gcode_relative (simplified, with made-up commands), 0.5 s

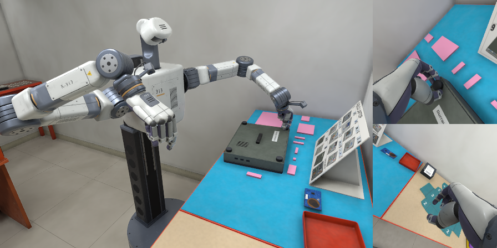R 460 -340 337, 0 0 -100, 98 18 0, 15, tips 15 25 125, 15 68 125, 6 43 74, -10 41 66, -22 39 60. L 495 498 69, 0 0 -100, 4 -100 0, 20, tips 15 -27 124, 24 -63 125, 6 -61 125, -10 -40 63, -21 -39 57. Base. Camera 867 -689 628, -61 67 -41, 75 66 -5

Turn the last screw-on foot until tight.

T1 G91 G1 X0.0 Y0.0 Z0.0 A0.0 B0.0 C0.0 S15.2
T2 G91 G1 X0.6 Y0.0 Z-0.6 A0.0 B-0.3 C-54.5 S4.9
T2 M100 (ring) 0.1 0.2 -3.8
T2 M100 (little) -0.1 -0.1 -3.2
